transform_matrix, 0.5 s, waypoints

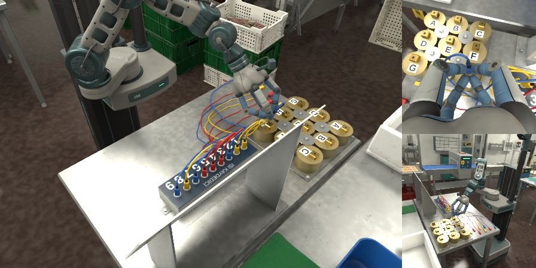R 607 190 103, 63 16 -76, -34 -82 -45, 14, tips 0 -20 156, 19 0 156, 0 13 153, -13 0 153. Base. Camera 1009 -427 717, -53 46 -71, 66 75 -1
matrix: 0.697 -0.343 0.630 0.607 -0.546 -0.823 0.157 0.190 0.464 -0.454 -0.761 0.103; gripper: 0.014; thumb: 0.000 -0.020 0.156; index: 0.019 0.000 0.156; middle: 0.000 0.013 0.153; ring: -0.013 0.000 0.153
base: 0.000 0.000 0.000

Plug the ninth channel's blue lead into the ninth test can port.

matrix: 0.698 -0.342 0.629 0.610 -0.544 -0.824 0.155 0.189 0.466 -0.451 -0.761 0.088; gripper: 0.011; thumb: 0.000 -0.016 0.154; index: 0.014 -0.001 0.153; middle: 0.000 0.014 0.153
